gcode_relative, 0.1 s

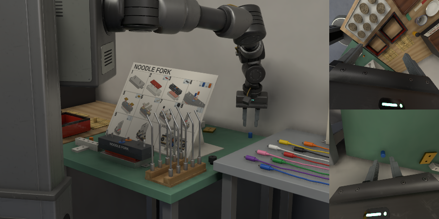R 618 -551 59, 24 1 -97, -1 100 1, 30. L 611 290 360, 0 0 -100, 100 0 0, 110. Base. Camera -1169 -529 549, 96 16 -24, 16 -99 0

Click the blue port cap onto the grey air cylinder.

G4 P0
